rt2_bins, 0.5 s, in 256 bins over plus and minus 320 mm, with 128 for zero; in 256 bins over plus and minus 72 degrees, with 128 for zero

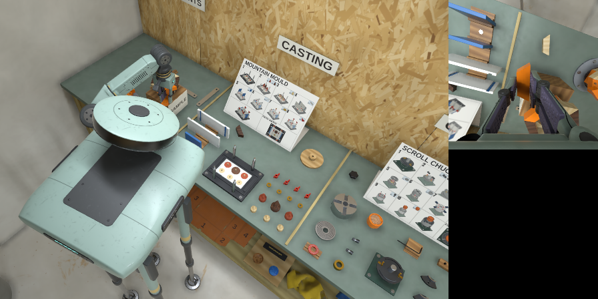R 545 202 200, 0 0 -100, -9 100 0, 23. Base. Camera -350 -478 1318, 55 23 -81, 44 -89 5

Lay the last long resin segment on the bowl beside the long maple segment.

0 127 185 131 128 128 160 227 128 128 128
